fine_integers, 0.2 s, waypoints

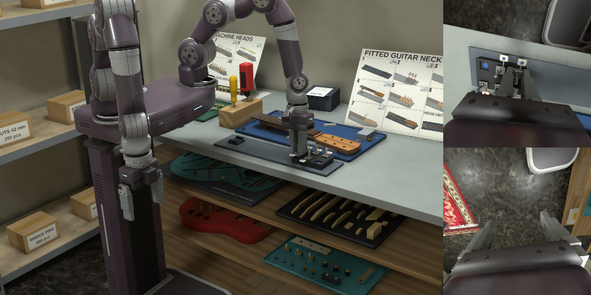R 300 -338 86, 0 0 -100, 0 100 0, 94. L 411 248 54, 8 -9 -99, -100 5 -8, 20. Base. Camera 1250 -1195 767, -58 72 -39, 79 61 -5
30048,-33793,8636,1,-31398,-20,9400,41132,24798,5387,21604,-22680,1783,2021,0,0,0

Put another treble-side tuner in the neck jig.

30065,-33785,8635,1,-31407,-15,9400,41067,25026,4823,21615,-22690,1799,1415,0,5,-1
